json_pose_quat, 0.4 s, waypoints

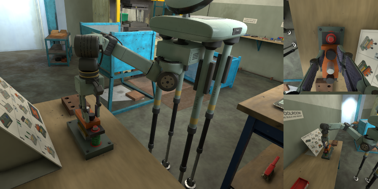R 692 5 143, 0 0 -100, 99 -17 0, 32. Base. Camera 1000 522 523, -67 -60 -44, -69 72 7
{"arm": {"position": [0.692, 0.005, 0.143], "rotation": [0.000, -0.764, -0.646, 0.002], "gripper": 0.032}, "base": [0.000, 0.000, 0.000]}

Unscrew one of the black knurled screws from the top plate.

{"arm": {"position": [0.700, 0.008, 0.143], "rotation": [0.001, -0.976, -0.216, 0.001]}}
